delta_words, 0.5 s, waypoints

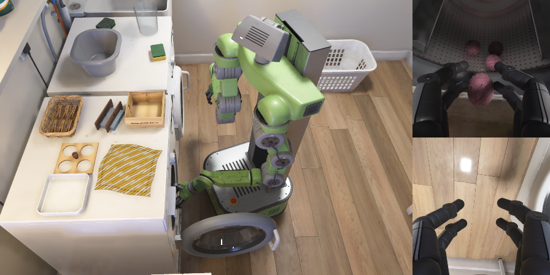R 63 1493 1444, -1 100 3, -98 0 -19, 50, tips 18 -33 146, 18 33 147, -18 33 147, -18 -33 146. L -177 1516 765, -72 69 -6, -8 1 100, 39, tips 18 27 147, 18 -28 147, -18 -28 147, -18 28 147. Base. Camera 1914, 0 79 61, 100 0 0

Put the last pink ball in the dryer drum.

R right 0 tipaway 0 open 1t500500500i500500500m500500500r500499501 L left 103 down 62 near 32 tipaway 1 cw 2 tipright 7 open 1t500500500i500500500m500508497r500492498 B500500500
